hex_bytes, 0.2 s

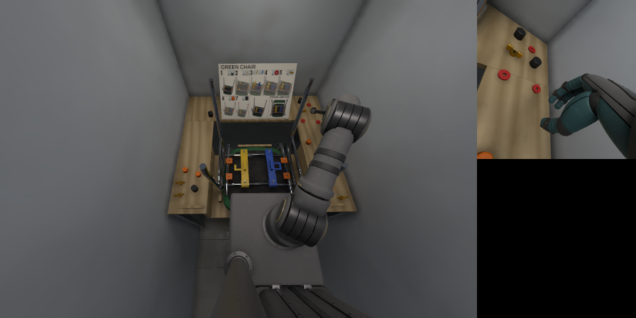R 455 657 576, 5 100 -2, 55 -1 83, 26, tips 13 20 104, 20 59 106, 5 59 105. Base. Head 0 62. Camera 913, 0 88 47, 100 0 0

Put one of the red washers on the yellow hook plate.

7A28BB7E37D97F871FADB800800800800800800800800800800800800800800
